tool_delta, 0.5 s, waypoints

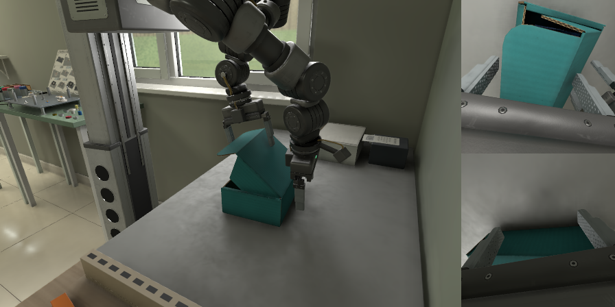R 180 363 612, 11 98 19, -40 22 -89, 110. L 53 285 741, 24 96 -11, 87 -27 -42, 109. Base. Camera 1224, -1 39 92, 100 3 0

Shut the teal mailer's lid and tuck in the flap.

R500501503 L500502468526500500499 B500500500
